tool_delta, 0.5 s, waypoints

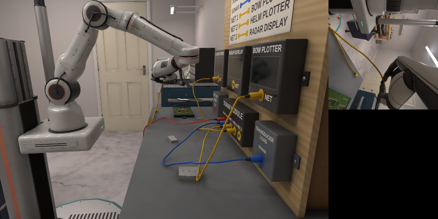R 2 126 1161, 12 53 84, -98 -9 19, 1, tips 24 50 155, 26 81 156, 9 64 89, -14 59 80, -31 60 72. Base. Camera 1175, 0 23 97, 100 1 0

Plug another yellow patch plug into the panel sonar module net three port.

R535452392524495523499t503519490i503483491m500500500r500501500l501499500 B500500500
